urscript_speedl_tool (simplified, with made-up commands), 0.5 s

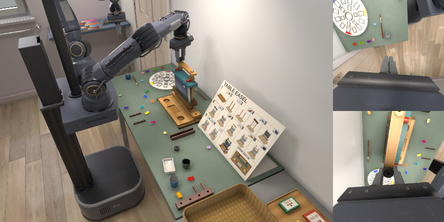R 54 618 1249, 0 100 1, -78 0 -62, 28. L -332 583 1596, 1 100 0, -99 1 -16, 2. Base. Camera 911, -2 62 79, 100 4 0

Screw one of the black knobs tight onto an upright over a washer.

right: speedl(in_tool([0.000, 0.000, 0.000, 0.02, 0.00, 0.08]), a=5)
right: rq_move(255)
left: speedl(in_tool([0.000, 0.000, 0.000, 0.00, 0.00, 0.00]), a=5)
left: rq_move(241)
set_base([0.000, 0.000, 0.000])
